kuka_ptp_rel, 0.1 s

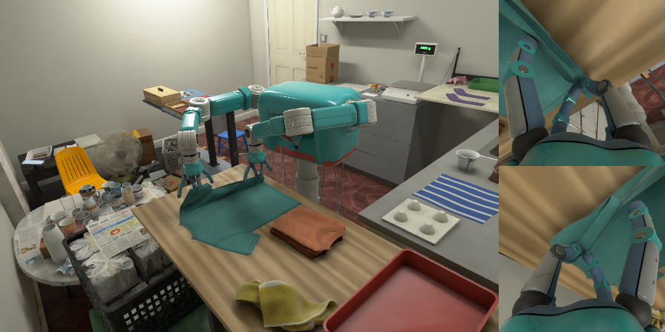R joints 88 35 -79 64 95 -86 -35, 571 -161 102, 0 -1 -100, 16 99 -1, 0, tips 0 -6 123, 76 0 122, 0 8 124, -76 0 122. L joints 104 6 -93 98 -84 68 11, 277 -88 48, 1 1 -100, -16 -99 -1, 1, tips 0 5 124, 75 0 122, 0 -9 124, -80 0 120. Torso joints 473. Base. Camera 1217 756 760, -64 -61 -46, -66 75 -7

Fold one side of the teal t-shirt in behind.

R: PTP_REL {A1 -0.06, A2 0.17, A3 0.02, A4 0.13, A5 -0.01, A6 0.01, A7 0.14}
R: GRIP(0.0)
L: PTP_REL {A1 -0.05, A2 0.00, A3 0.03, A4 -0.12, A5 0.10, A6 0.04, A7 -0.27}
L: GRIP(0.0)
